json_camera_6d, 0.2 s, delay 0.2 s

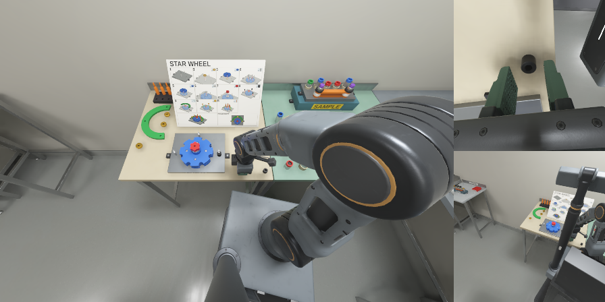R 65 71 645, 0 50 87, 0 87 -50, 36. Base. Head 12 60. Camera 638, 0 -50 -87
{"arm": {"position": [0.065, 0.071, 0.645], "rotation": [1.000, 0.001, -0.002, -0.002, 0.867, -0.499], "gripper": 0.036}, "base": [0.000, 0.000, 0.000], "head": [0.210, 1.049]}

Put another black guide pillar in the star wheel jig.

{"arm": {"position": [0.066, 0.079, 0.658], "rotation": [1.000, 0.001, -0.001, -0.001, 0.866, -0.500], "gripper": 0.036}, "base": [0.000, 0.000, 0.000], "head": [0.209, 1.048]}
